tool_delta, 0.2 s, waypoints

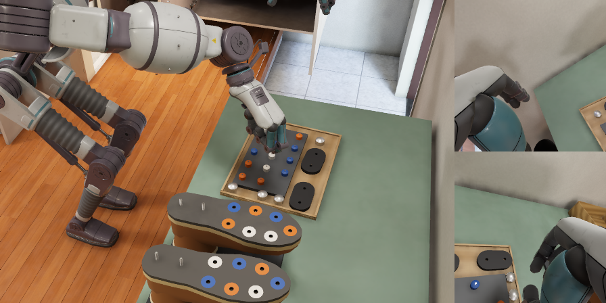R 88 896 968, 0 100 0, 57 0 -82, 10, tips 24 36 133, 26 79 135, 8 54 93. L 187 706 1304, 0 100 0, -97 0 26, 119, tips 22 14 152, 30 -130 154, 6 -130 154. Base. Camera 1052, 0 69 73, 100 0 0

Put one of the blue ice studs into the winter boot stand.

R529507526499501509496t500501500i500500499m500501500 L500500500500500500500 B500500500
